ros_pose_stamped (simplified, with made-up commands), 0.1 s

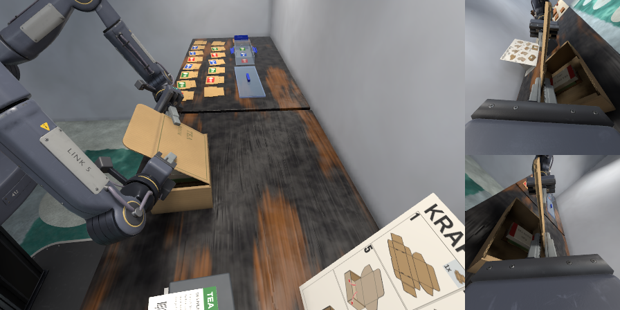R 553 -64 925, 26 94 -21, 60 2 80, 8. L 553 108 924, 27 -94 -21, -59 1 -80, 6. Base. Camera 664 -554 1307, 7 79 -61, 99 -11 -2
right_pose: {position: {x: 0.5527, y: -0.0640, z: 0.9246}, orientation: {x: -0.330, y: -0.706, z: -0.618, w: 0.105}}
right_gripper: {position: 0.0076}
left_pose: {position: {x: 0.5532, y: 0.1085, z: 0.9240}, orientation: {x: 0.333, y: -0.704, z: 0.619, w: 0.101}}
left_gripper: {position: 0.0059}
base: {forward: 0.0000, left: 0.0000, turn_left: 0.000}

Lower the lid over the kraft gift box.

right_pose: {position: {x: 0.5479, y: -0.0662, z: 0.9164}, orientation: {x: -0.309, y: -0.704, z: -0.634, w: 0.077}}
right_gripper: {position: 0.0000}
left_pose: {position: {x: 0.5464, y: 0.1109, z: 0.9148}, orientation: {x: 0.310, y: -0.705, z: 0.633, w: 0.076}}
left_gripper: {position: 0.0005}
base: {forward: -0.0001, left: 0.0000, turn_left: 0.000}
